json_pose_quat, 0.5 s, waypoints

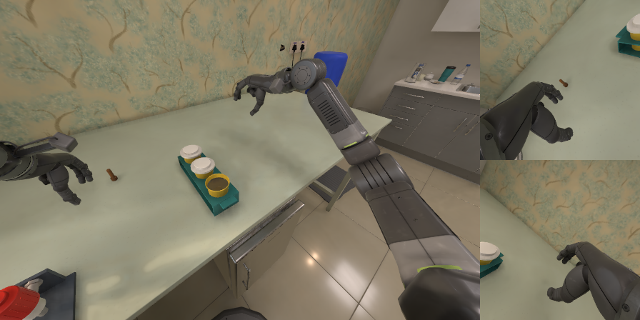R 638 -108 1227, 37 33 -87, 64 58 50, 62, tips 15 9 125, 23 85 126, 6 85 125, -10 40 66, -21 39 60. L 414 357 1112, -1 0 -100, -96 -26 1, 62, tips 15 -8 124, 24 -86 125, 6 -86 125, -10 -40 66, -22 -39 60. Base. Head -8 38. Camera 87 -11 1430, 77 -11 -63, -14 -99 0
{"right": {"position": [0.638, -0.108, 1.227], "rotation": [0.107, 0.393, 0.882, 0.236], "gripper": 0.062, "thumb": [0.015, 0.009, 0.125], "index": [0.023, 0.085, 0.126], "middle": [0.006, 0.085, 0.125], "ring": [-0.010, 0.040, 0.066], "little": [-0.021, 0.039, 0.060]}, "left": {"position": [0.414, 0.357, 1.112], "rotation": [0.002, 0.795, -0.606, -0.004], "gripper": 0.062, "thumb": [0.015, -0.008, 0.124], "index": [0.024, -0.086, 0.125], "middle": [0.006, -0.086, 0.125], "ring": [-0.010, -0.040, 0.066], "little": [-0.022, -0.039, 0.060]}, "base": [0.000, 0.000, 0.000], "head": [-0.140, 0.665]}

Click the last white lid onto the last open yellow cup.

{"right": {"thumb": [0.015, 0.008, 0.125], "middle": [0.006, 0.086, 0.125], "ring": [-0.010, 0.039, 0.066], "little": [-0.020, 0.039, 0.060]}, "left": {"position": [0.380, 0.475, 1.094], "rotation": [0.003, 0.859, -0.511, -0.004], "index": [0.023, -0.086, 0.125], "little": [-0.021, -0.039, 0.060]}, "head": [-0.139, 0.665]}
